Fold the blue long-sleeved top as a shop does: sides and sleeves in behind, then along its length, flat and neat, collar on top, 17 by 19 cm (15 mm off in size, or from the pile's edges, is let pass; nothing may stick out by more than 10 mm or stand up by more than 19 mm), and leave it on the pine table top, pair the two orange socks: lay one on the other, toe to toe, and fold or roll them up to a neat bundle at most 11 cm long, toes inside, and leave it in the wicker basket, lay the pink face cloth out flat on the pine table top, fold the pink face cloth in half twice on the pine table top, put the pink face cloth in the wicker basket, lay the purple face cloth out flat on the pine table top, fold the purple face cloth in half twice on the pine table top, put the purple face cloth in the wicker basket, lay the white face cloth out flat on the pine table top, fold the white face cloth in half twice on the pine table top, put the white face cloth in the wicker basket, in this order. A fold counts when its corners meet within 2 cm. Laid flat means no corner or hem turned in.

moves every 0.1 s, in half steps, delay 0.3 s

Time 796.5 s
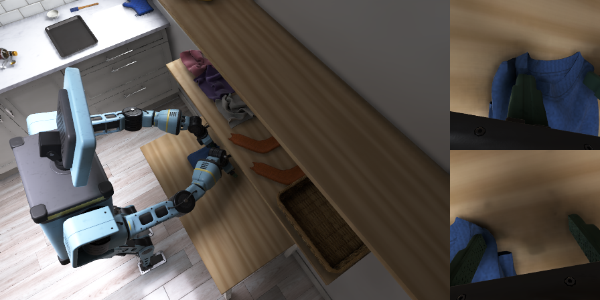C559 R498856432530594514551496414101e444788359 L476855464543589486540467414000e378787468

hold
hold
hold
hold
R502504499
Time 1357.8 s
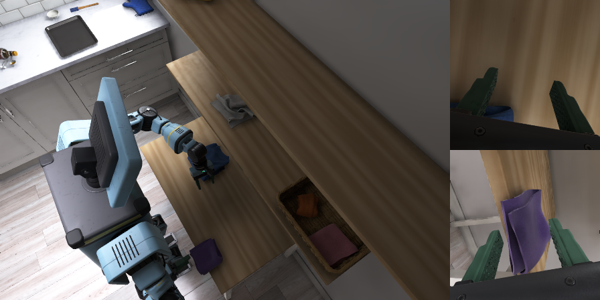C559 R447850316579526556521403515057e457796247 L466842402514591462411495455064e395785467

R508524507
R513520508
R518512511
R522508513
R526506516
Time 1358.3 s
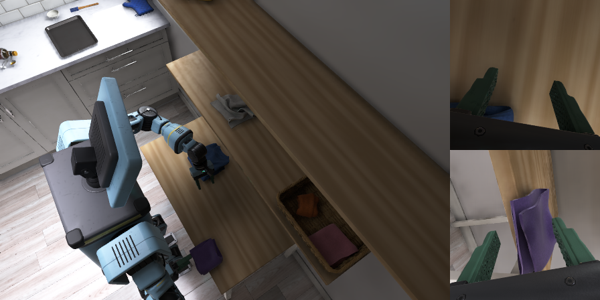C559 R449855316579526556521403515064e457798248 L466843402514591462411495455064e395785467

R526504516500500500503
R526498516
R523496515500500500492
R514494509
R504492502500500500485
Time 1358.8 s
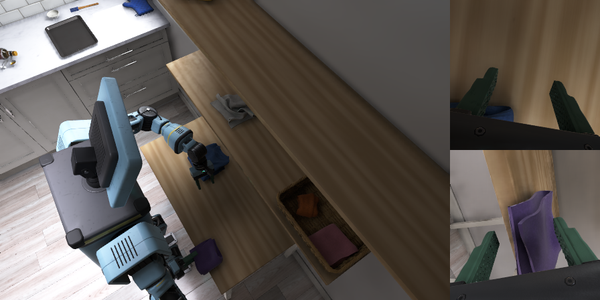C559 R455857321579525556521403515067e459797250 L466843402514591462411495455064e395785467

R499490498
R496490498500500500493e506496501
R497492500
R500494500500500500493
hold
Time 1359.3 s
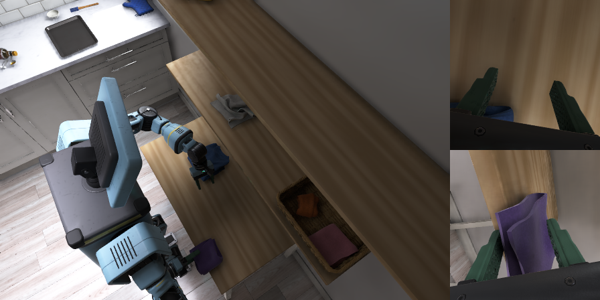C559 R458855322579526556521403515046e461796249 L466843402514591462411495455064e395785467

R499498498
hold
hold
hold
R500502500500500500494
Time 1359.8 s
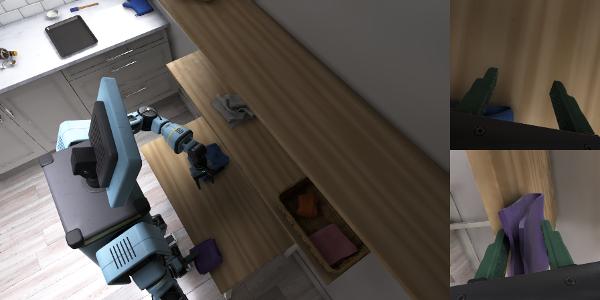C559 R457853322579526556521403515038e461795249 L466843402514591462411495455064e395785467

R499504498500500500489
R497506500
R498506501500500500494
R500504500
R499506498500500500494
R499506498
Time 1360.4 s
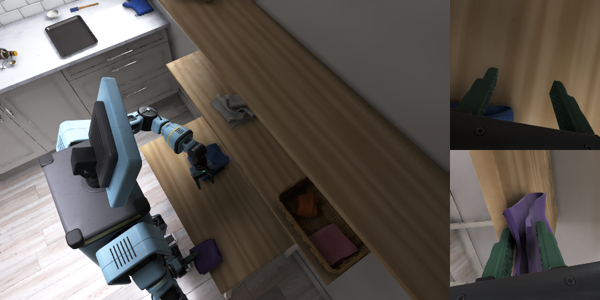C559 R457854322579526556521403515022e461796250 L466843402514591462411495455064e395785467

R499506498500500500494
R499506498
hold
R500502500
R500502500500500500494
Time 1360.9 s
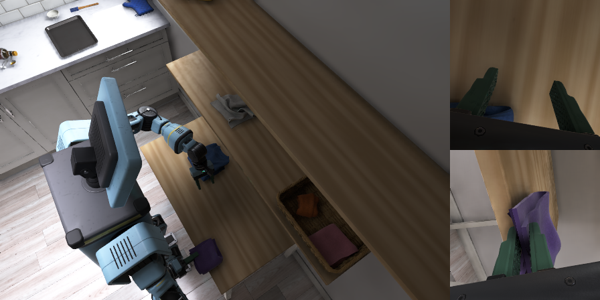C559 R457856321579525556521403515012e461797250 L466843402514591462411495455064e395785467

R500502500500500500494
R499502498498500501495
R499500498498500501495
R500500500500500500495
hold
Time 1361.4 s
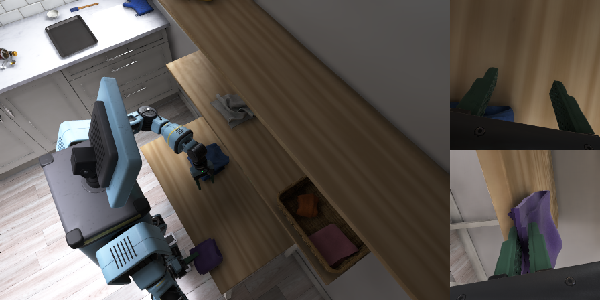C559 R457856321579525556521403515010e460797250 L466843402514591462411495455064e395785467

hold
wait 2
R503484500
R505468504
R510460507
R514456509
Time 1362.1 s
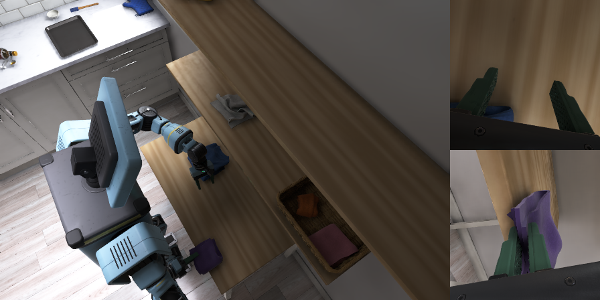C559 R457856321579526556521403515009e460797250 L466843402514591462411495455064e395785467

R517452510
R521450509500500500500
R526444508e521464487
R530442510
R535442511500502500500
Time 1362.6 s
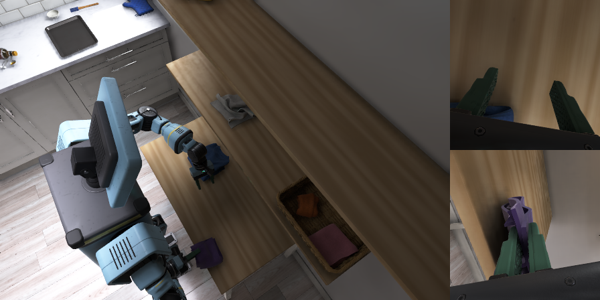C559 R460844323579526556522404515009e463791246 L466842402514591462411495455064e395785467

R541446512
R545454517498502501500
R549464519498502504500
R558470525498504504500
R566478529496504505500
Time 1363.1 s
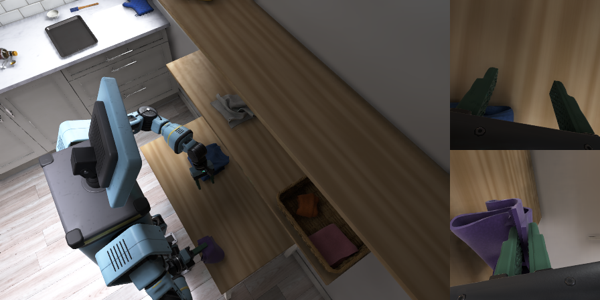C559 R470829327579528554523404516009e468780242 L466842402514591462411495455064e395785467

R574482533496504508500
R575484535496504508500
R569484534493504510500e532476516
R563484528490502517500e528470514
R559482526487500522500
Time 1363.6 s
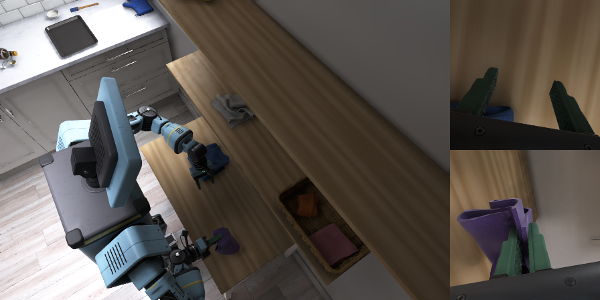C559 R488822335579534551529406518009e473773242 L466843402514591462411495455064e395785467

R555482524483500527500
R551484522482500530500
R545488521483500527500
R527492513489500518500
R508498504
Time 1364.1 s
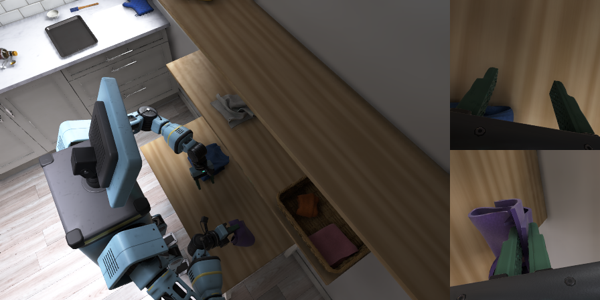C559 R505817342572554544546416528009e480765246 L466842402514591462411495455064e395785467

R499500498
hold
hold
hold
hold
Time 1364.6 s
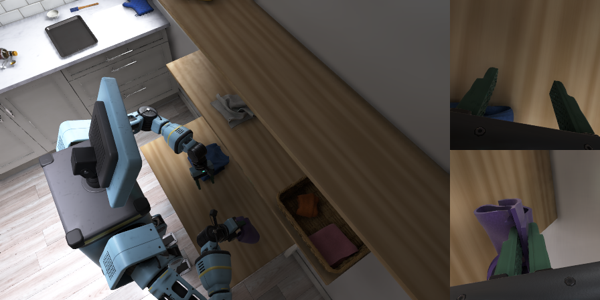C559 R510815345566564540554423533009e483762249 L466843402514591462411495455064e395785467

R500502500500500503500
hold
R500500500498500501500
hold
hold
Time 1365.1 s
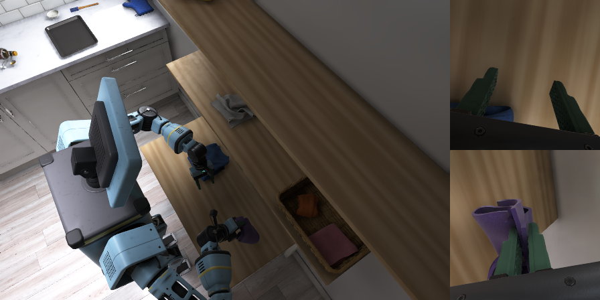C559 R510815345565564540555423533009e483762248 L466843402514591462411495455064e395785467

hold
hold
hold
hold
hold
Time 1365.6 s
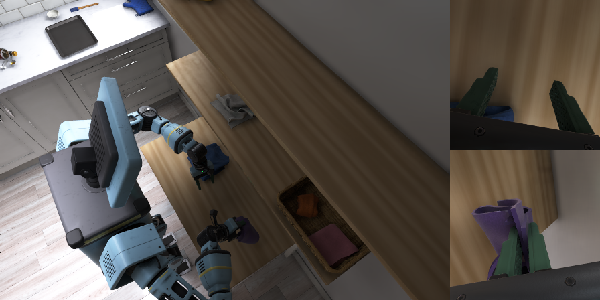C559 R510815345565564540555423534009e483762249 L466843402514591462411495455064e395785467

hold
hold
L506462495499496498500
L511424492498494497500
L513412491498494494500e512462513
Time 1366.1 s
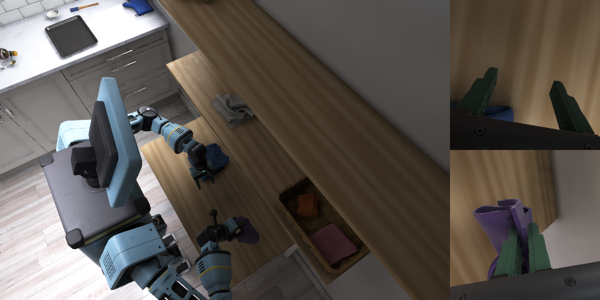C559 R510815345565564540555423534009e483762249 L466843402514591462411495455064e395785467

L513414488498494494500e515462511
L513414488496494495500
L513414488496494495500
L515412489498494494500
L512420489498496494500
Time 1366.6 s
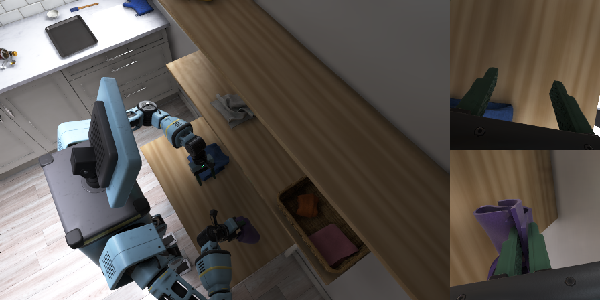C559 R510815345565564540555423534009e483762249 L469824400520590461413498451064e398778470

L507452492
L502484499
hold
hold
hold
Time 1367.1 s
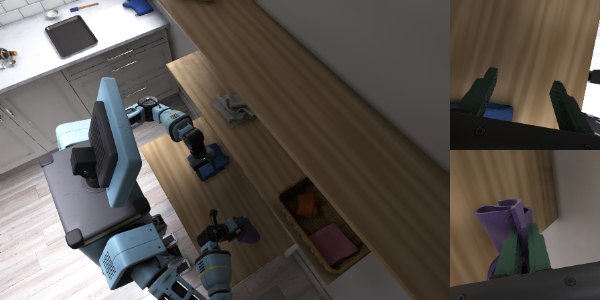C559 R510815345565564540555423534009e483762249 L472804397525588460415501447064e402770471

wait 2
R513486501492500513500 L502490499500498500500
R524470502485500523500 L502478496500496500500
R524456502481500529500 L502468496500496500500
R519452499481500529500 L503464498500496500500
R511444495486500525500 L504456495500494500500
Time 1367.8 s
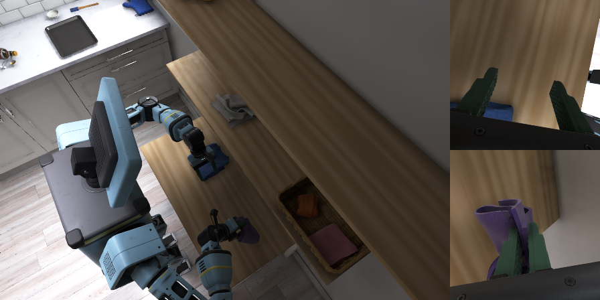C559 R511814345563567539557426535009e484760249 L472803397525588460415501447064e402770471

R505436489490500520500 L506450491498494501500
R503426483491500514500 L509438489499494498500
R506418481492500513500 L512430489499494498500e521456495
R507416480493500510500 L510428490499492498500
R507414480495500506500 L510430490499492498500
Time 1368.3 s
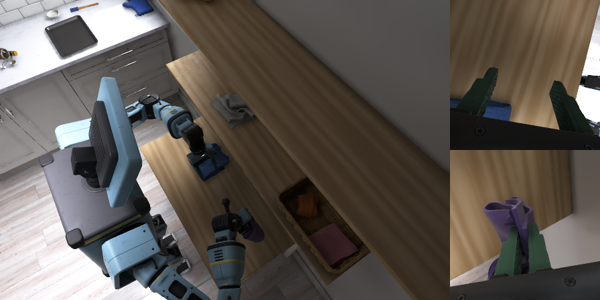C559 R515800344546584528572446544009e487752251 L473792396527588461418500443064e405765470

R512414479 L509438491498494501500
R515414477500502500500 L508444494500494500500
R518414474500504497500e493472488 L510448493500494500500
R519412471502504496500 L508450494500494500500
R519412469502504496500 L507452492500494500500
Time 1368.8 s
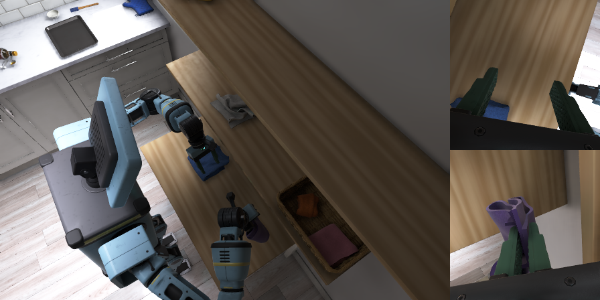C559 R517776338540588524575453546009e487745250 L475773393530587462422500438064e411754468

R522416466502504496500 L508452494500494500500
R524422465502504496500 L510450493500494500500
R526424464502504496500 L511446492500492500500
R532426459504504492500 L510442490499492498500
R541428458507502485500 L512438489499492498500
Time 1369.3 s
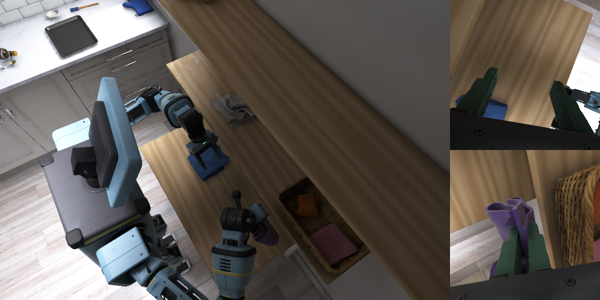C559 R523752330544586525575449543009e485738248 L477759391532588464425500433064e415745465

R551428455508502484500 L515432487499492498500
R561432455510500483500 L517430483499490498500
R571442458510500480500 L520430483499490498500
R573454464510500480500 L520430480499490498500e510444466
R575472477510500480500 L520438480500490497500
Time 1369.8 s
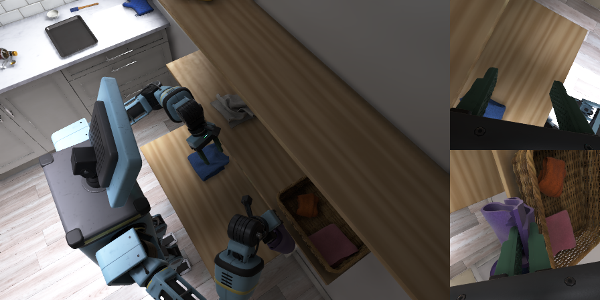C559 R533731319552581528571441539009e483735247 L481742388535587466431500428064e419734459

R577486491510496480500 L522442479502490499500
R582494504510494480500 L522450479500490500500
R586494516511494482500e513502515 L522456479499492498500
R580500528506496488500e519496526 L520466483499494498500
R570504535e529494540 L517476485500494500500
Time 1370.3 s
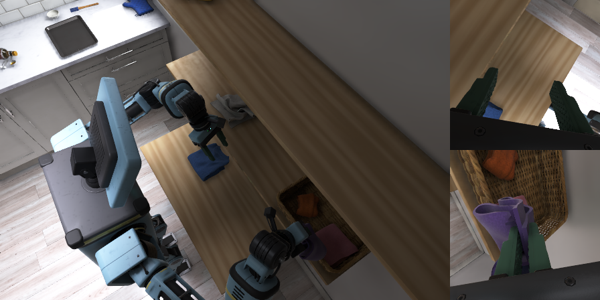C559 R553721311563568536559427534009e483735246 L486724383539587469438500422064e422720449

R567506540 L512480486
R565514539502500499500 L512488489500496500500
R560512535 L509486489
R554516533 L509490491499498498500
R545522531 L507494492499498498500
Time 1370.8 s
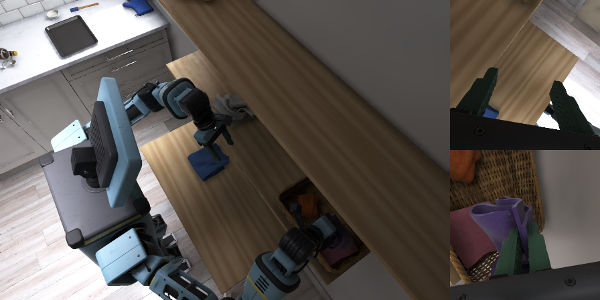C559 R574721318567562541552421532009e490734256 L491716378540587471442500418064e425713440

R541524529498500501500 L507496492500498500500
R540528525 L507496492500498500500
R536530523 L506498495
R531534519500502500500 L505498496500498500500
R526534516498502501500
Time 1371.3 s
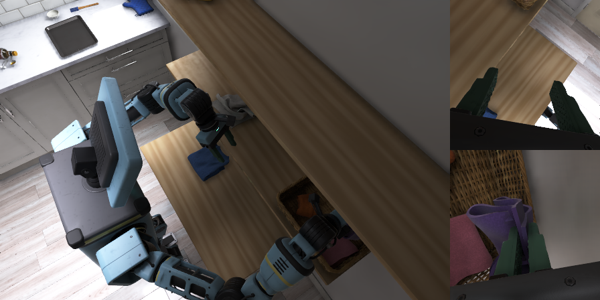C559 R588726327567562541553422533009e497734269 L493713376542587472444500417064e425710436

R514522509
hold
L500500500
hold
R500500500502498499500
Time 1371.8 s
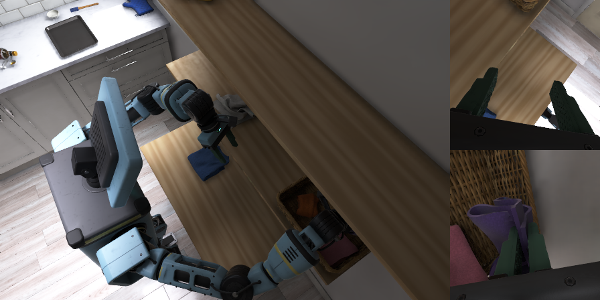C559 R596735331566564540554423533009e500735277 L494713375542587473445500416064e425710434

hold
hold
hold
hold
hold
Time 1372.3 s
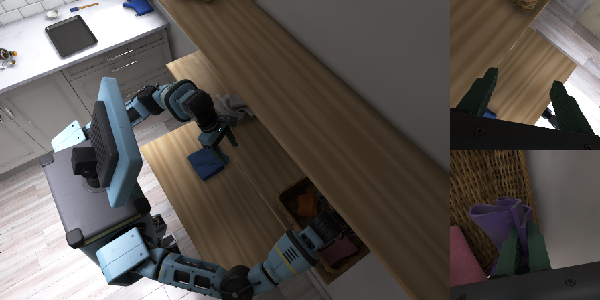C559 R596735331566563541554422533009e499735276 L494713375542587473445500416064e425710434

hold
hold
hold
R514510509
R527522517
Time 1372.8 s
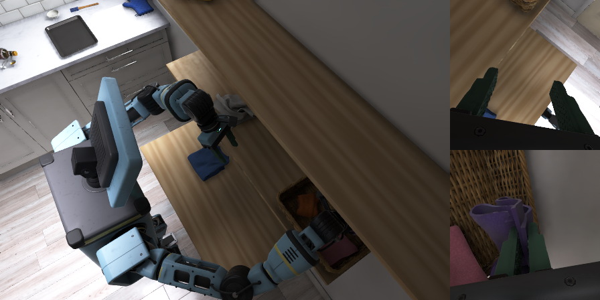C559 R596734331566563541554422533009e499735276 L494713375542587473445500416064e425710434

R527528517498500501500
R520524510
R508522504
R500522500500500500500
R499520498498500501500
